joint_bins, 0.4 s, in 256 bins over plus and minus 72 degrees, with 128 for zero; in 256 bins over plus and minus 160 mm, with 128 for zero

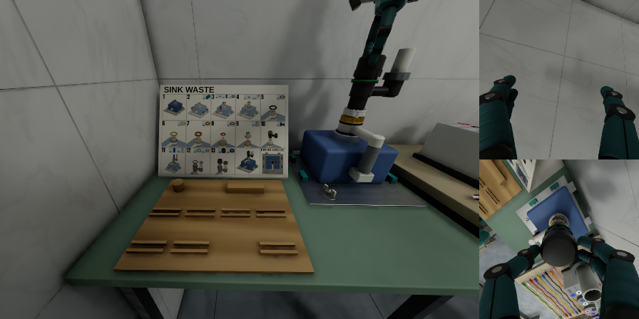R joints 75 95 -46 75 97 -103 60, 456 -553 318, 0 0 -100, 54 -84 0, 58, tips 0 -38 145, 12 37 146, -12 36 146. L joints 163 -18 43 60 98 103 -167, 357 34 901, 91 40 -10, 0 -22 -97, 126, tips 0 75 145, 12 -74 147, -12 -74 147. Torso joints 451. Base. Head -27 29. Camera 187 -42 287, 78 -40 -48, -46 -89 0

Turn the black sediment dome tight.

127 128 130 128 128 128 43 117 128 128 128 128 128 128 128 128 128 128 128 128 128 128 128 128 255 128 128 128 128 128 128 128 128 128 128 128 128 128 128 128
